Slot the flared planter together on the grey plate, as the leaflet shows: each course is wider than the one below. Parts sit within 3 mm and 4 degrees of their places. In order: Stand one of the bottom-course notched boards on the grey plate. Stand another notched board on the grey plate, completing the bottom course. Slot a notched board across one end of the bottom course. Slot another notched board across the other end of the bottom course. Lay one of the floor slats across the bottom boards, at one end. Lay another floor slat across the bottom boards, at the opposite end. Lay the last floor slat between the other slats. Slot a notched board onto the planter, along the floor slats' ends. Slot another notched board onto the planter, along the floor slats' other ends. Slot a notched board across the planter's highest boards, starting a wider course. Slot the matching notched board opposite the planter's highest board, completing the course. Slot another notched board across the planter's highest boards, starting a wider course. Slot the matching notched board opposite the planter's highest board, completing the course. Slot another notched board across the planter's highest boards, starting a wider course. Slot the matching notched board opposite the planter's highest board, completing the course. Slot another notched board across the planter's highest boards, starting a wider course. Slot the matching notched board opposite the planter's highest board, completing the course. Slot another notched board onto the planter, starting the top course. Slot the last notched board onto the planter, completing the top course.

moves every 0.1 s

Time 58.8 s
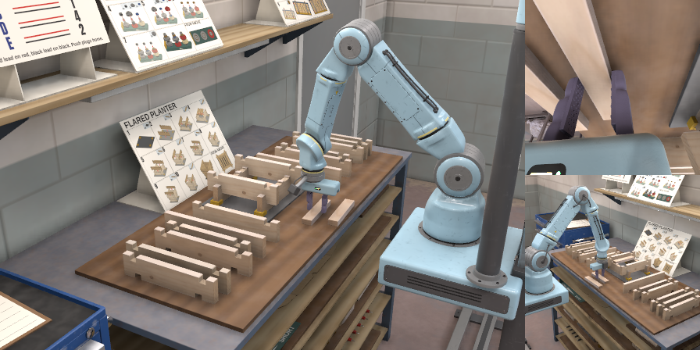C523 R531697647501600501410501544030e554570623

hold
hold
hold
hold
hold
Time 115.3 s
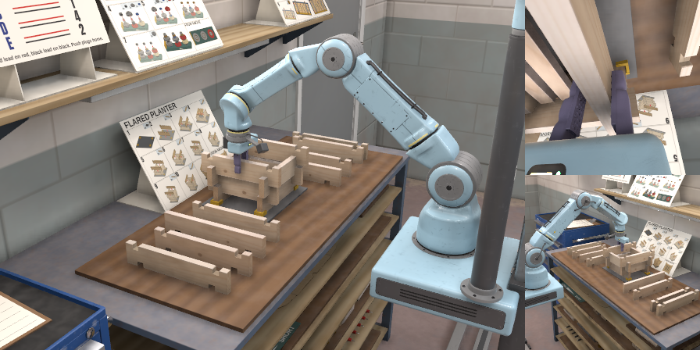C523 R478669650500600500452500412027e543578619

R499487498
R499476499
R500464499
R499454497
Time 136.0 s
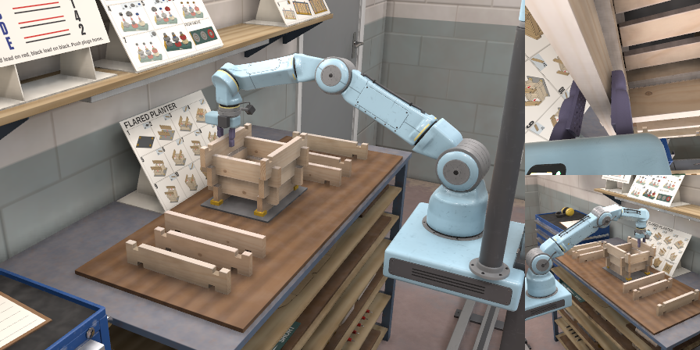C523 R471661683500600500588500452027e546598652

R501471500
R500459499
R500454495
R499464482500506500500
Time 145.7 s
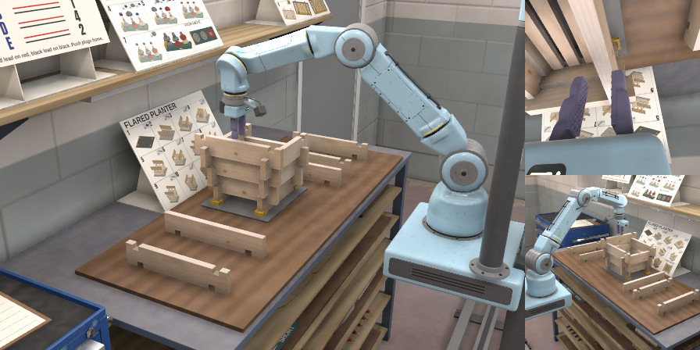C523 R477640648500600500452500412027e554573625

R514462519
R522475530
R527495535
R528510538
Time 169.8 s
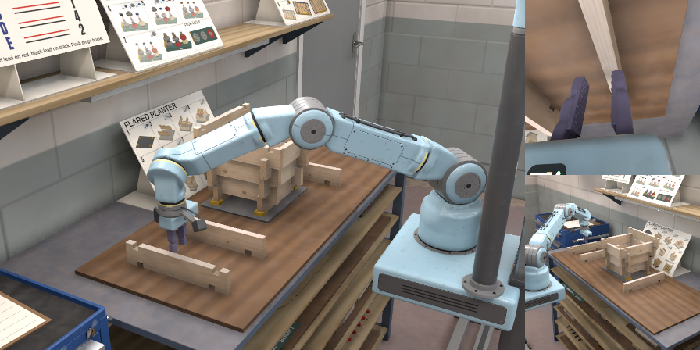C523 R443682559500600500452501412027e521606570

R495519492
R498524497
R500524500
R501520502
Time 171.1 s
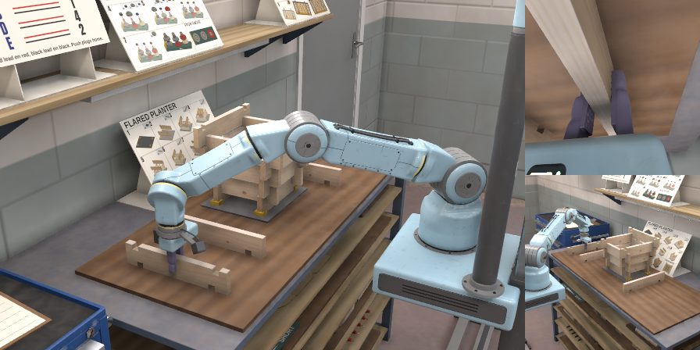C523 R443695558500600500452500412017e518614569

hold
hold
hold
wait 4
R501500501
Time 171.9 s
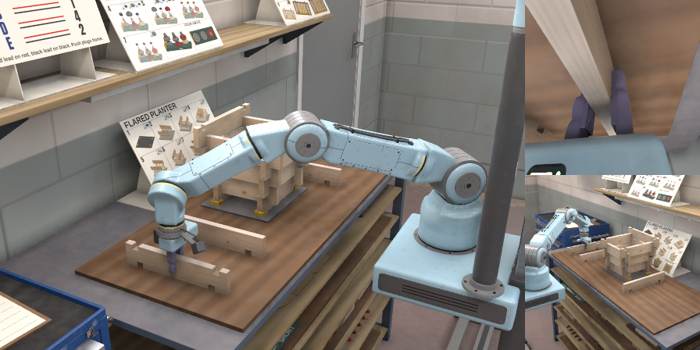C523 R443695558500600500452500412016e518614569

hold
hold
hold
R499488500500503500500
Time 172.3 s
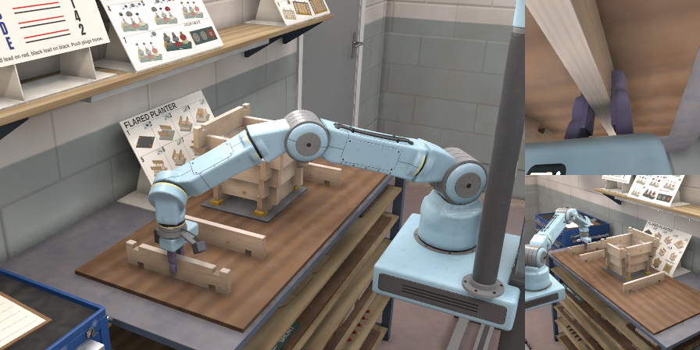C523 R443695559500600500452500412016e518613569

R500473500500507500500
R500458500500511500500
R501452500500513500500
R500449500500513500500
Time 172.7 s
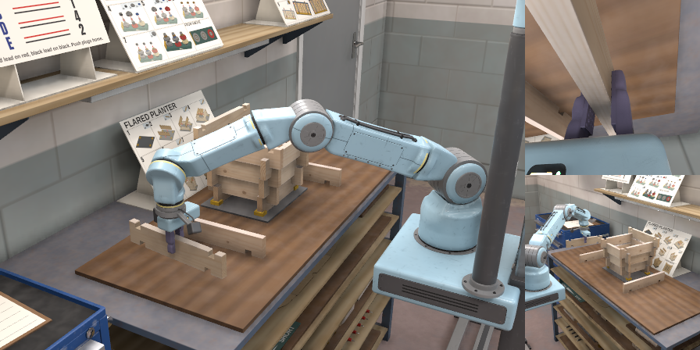C523 R443679559500600500440500420016e521606569

R501448501500513500500
R504449506500514500500
R509452512500514500500
R514456520500514499500
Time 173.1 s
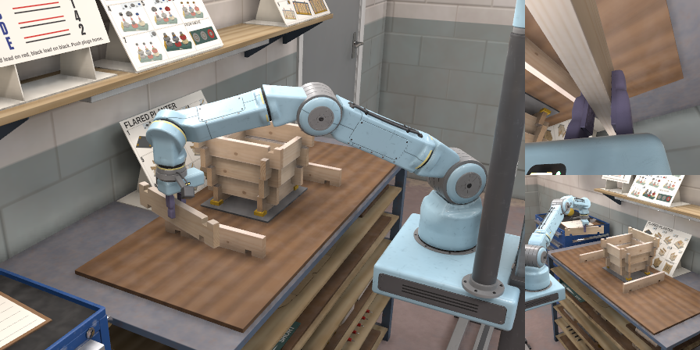C523 R445657561500600500425500434016e526596570

R518462528500513499500
R523471533500513500500
R526476538500514500500
R528483540500514500500
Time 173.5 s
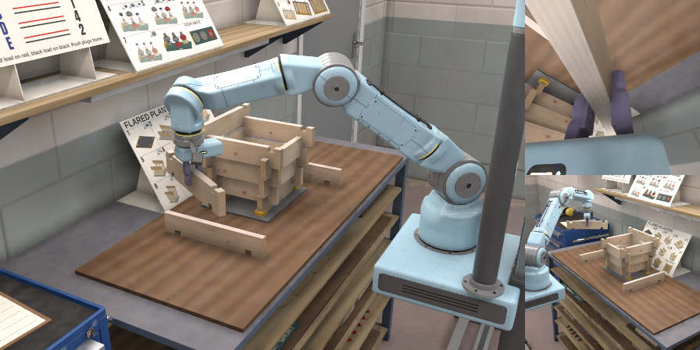C523 R454643575500600500413500451016e536580575

R528488541500513499500
R529490542500514499500
R528492542500514500500
R528493542500514500500
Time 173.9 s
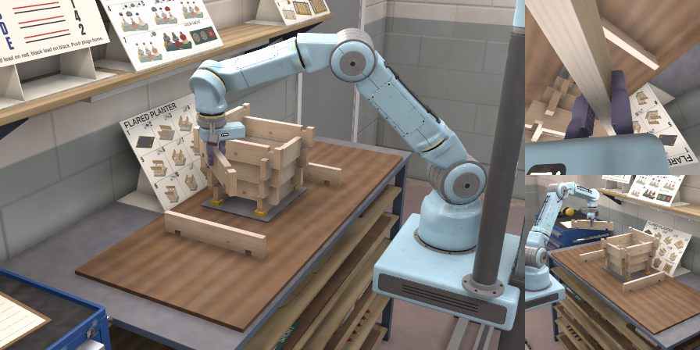C523 R466639593500600500405500470016e546569582

R529493543500513500500
R529493543500514500500
R529493542500514499500
R529492542500514499500
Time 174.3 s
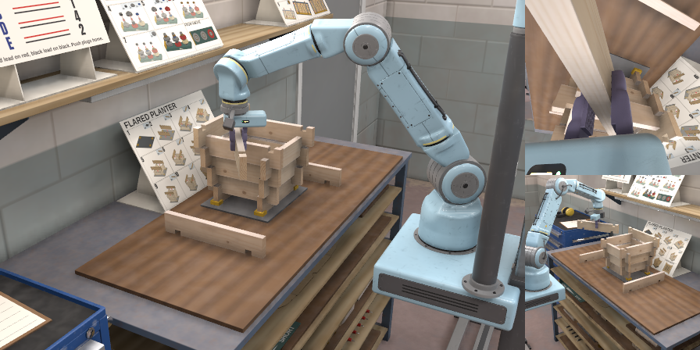C523 R479636612500600500400500491016e555562588

R528493541500513500500
R528493542500513500500
R529493542500514500500
R529493542500514500500
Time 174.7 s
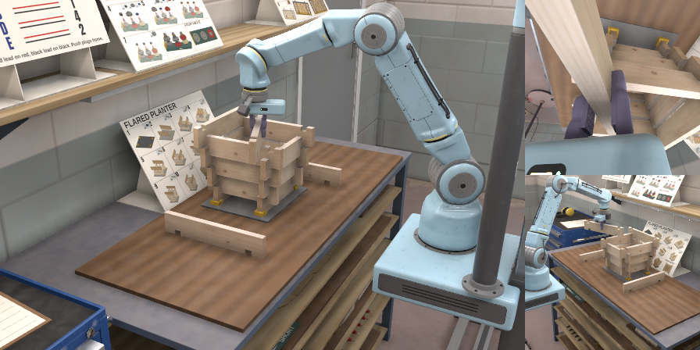C523 R492633630499600500401499511016e562557594

R529493542501514499500
R528493543500514499500
R528495542500513500500
R528501542500513500500
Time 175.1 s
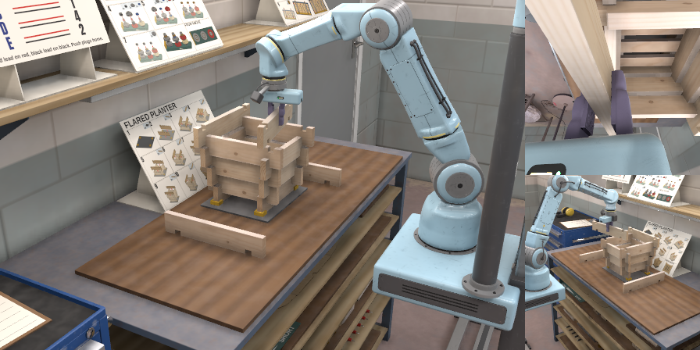C523 R504631648500600500405500531016e566555599

R527507539500514500500
R518515527500511500500
R510519514500508500500
R502513504
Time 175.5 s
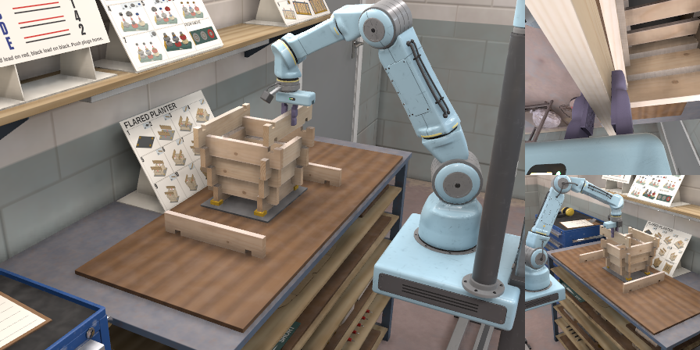C523 R513636660499600500412500547016e566556604

hold
hold
hold
R500503500
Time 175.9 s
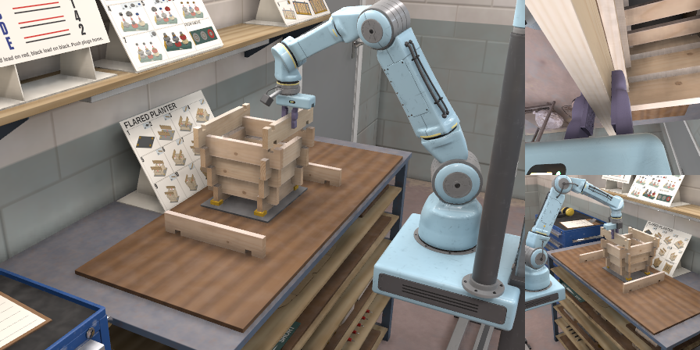C523 R513637660500600500412500547016e565556604

R500506500501500500500
R500510500
R500512499
R500512500
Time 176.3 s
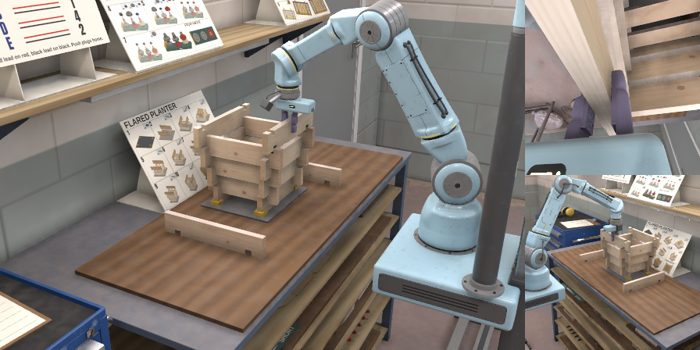C523 R513641660500600501412499547016e564557604

R500510500
R500509500
R500509500
R500506500
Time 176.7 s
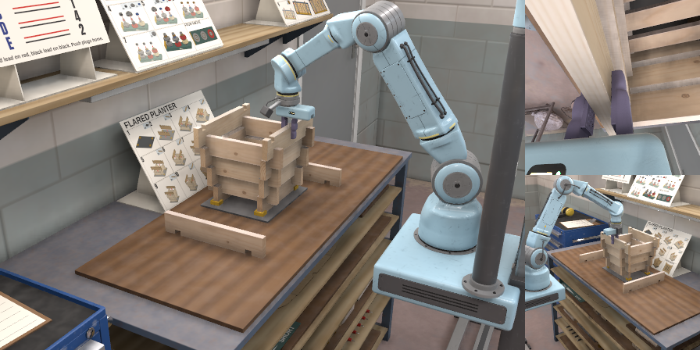C523 R513646660500600501412499547016e562558605

hold
hold
R500502500500500500510
hold
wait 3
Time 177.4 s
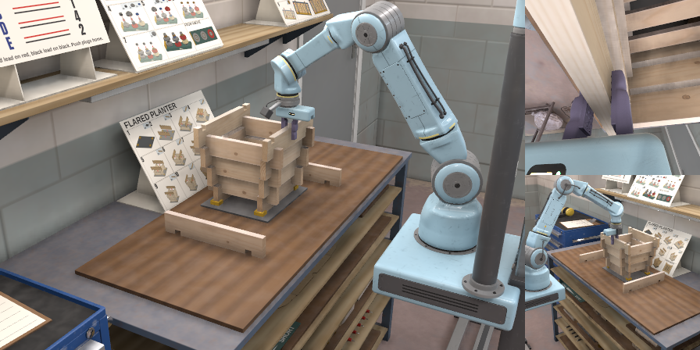C523 R513646660500600501412499547022e562558605

hold
hold
hold
R499498500
R498494500
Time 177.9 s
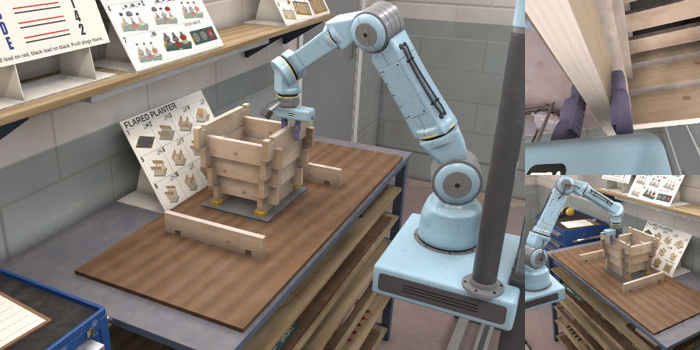C523 R512646660500600501412499547026e562559605

R498487501
R499477501
R500465500500498500500
R500456499500494500500
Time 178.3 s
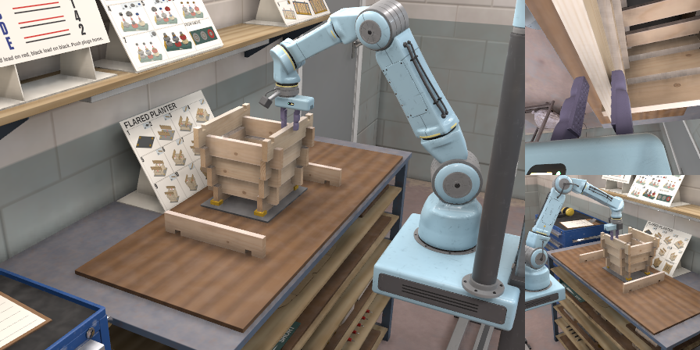C523 R512636660500600501411499546026e565556604

R494458493500489500500
R485469483500485499500
R476483473500482499500
R472498468500481500500
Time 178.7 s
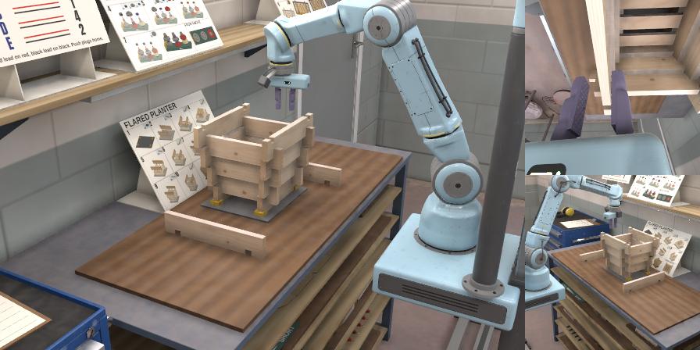C523 R506622654500600501404500527026e568555602

R471508467500481500500
R471513467500481500500
R472515467500481500500
R472515467499481500500
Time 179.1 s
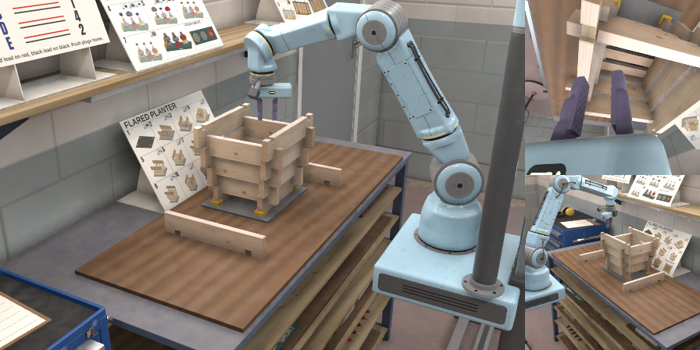C523 R493627639500600501400500498026e563557598

R472515468500482500500
R472516468500482500500
R472518468500481500500
R473520470500481501500
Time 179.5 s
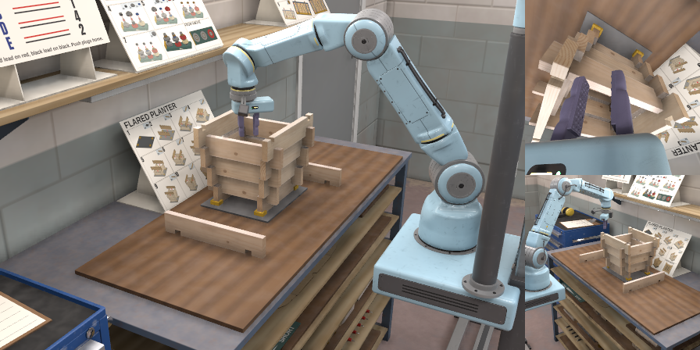C523 R481634625501600500404501471026e555562596

R474523470500481501500
R477526472500482500500
R479532475500481500500
R483536481500481500500
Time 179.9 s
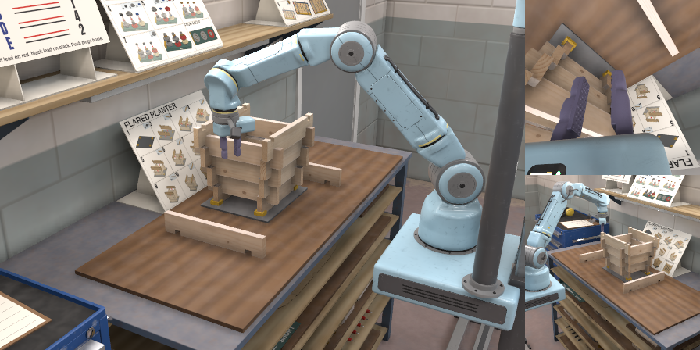C523 R471646613500600500417501445026e546569593

R488540487500481500500
R493544493500482500500
R498545498500482500500
R500544500500481501500
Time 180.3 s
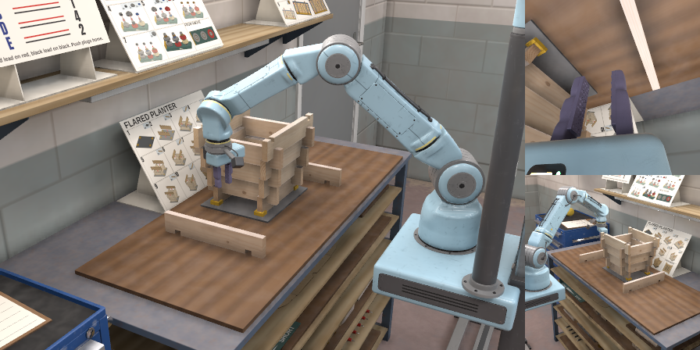C523 R467665610501600500435501424026e539576594

R500540500500483501500
R500531500500488500500
R501520499500492500500
hold
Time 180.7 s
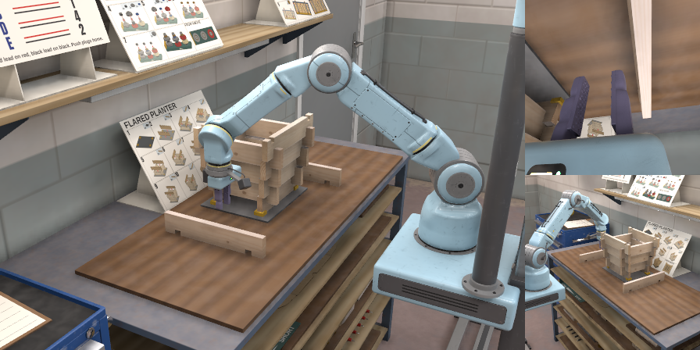C523 R467678609500600500452500412026e534581597

R500501500
hold
hold
R492503486
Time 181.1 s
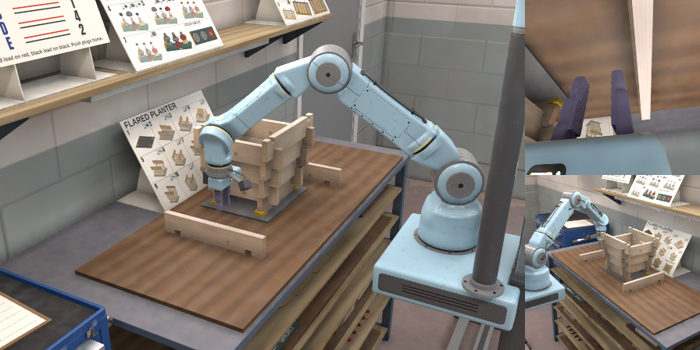C523 R467679609500600500452500412027e534581597

R485507472
R485511472
R491514483
R495519493
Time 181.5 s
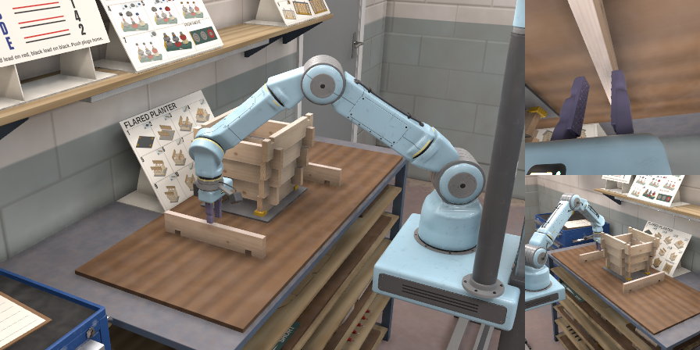C523 R462684599500600500452500412026e530586592

R498524497
R500523500
R501520502
R501513502
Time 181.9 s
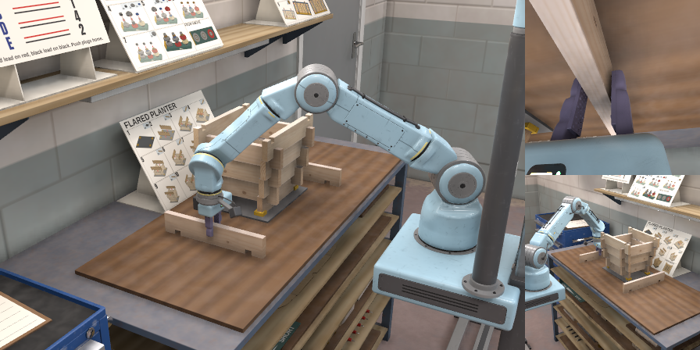C523 R462694599500600500452500412026e527592592

R501508502
hold
hold
R500500500500500500473
